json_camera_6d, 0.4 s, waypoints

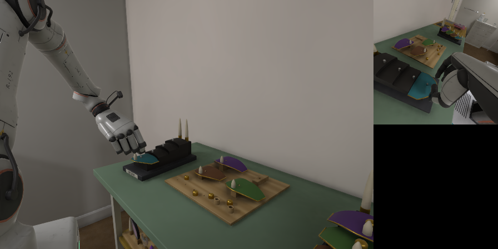R -195 111 841, 27 87 42, 71 11 -69, 10, tips 25 44 154, 25 90 157, 9 62 105, -14 57 93, -30 55 84. Camera 379, -1 -98 -22
{"arm": {"position": [-0.195, 0.111, 0.841], "rotation": [0.650, -0.482, 0.588, 0.712, 0.115, -0.693], "gripper": 0.010, "thumb": [0.025, 0.044, 0.154], "index": [0.025, 0.090, 0.157], "middle": [0.009, 0.062, 0.105], "ring": [-0.014, 0.057, 0.093], "little": [-0.030, 0.055, 0.084]}}

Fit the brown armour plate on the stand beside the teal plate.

{"arm": {"position": [-0.126, 0.092, 0.814], "rotation": [0.643, -0.477, 0.599, 0.718, 0.106, -0.687], "gripper": 0.010, "thumb": [0.025, 0.044, 0.154], "index": [0.025, 0.090, 0.157], "middle": [0.009, 0.062, 0.106], "ring": [-0.014, 0.057, 0.093], "little": [-0.030, 0.056, 0.085]}}
